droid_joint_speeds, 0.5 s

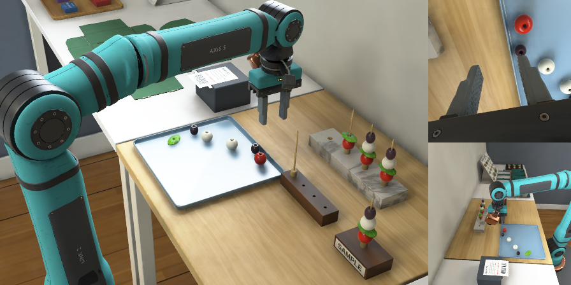R joints -14 -10 105 0 85 -76, 542 118 108, 0 -1 -100, -100 0 0, 43. Camera -93 -864 834, 37 74 -57, 90 -44 0

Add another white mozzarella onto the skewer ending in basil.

[-0.26, -0.12, 0.23, 0.00, -0.11, 0.26, 0.61]
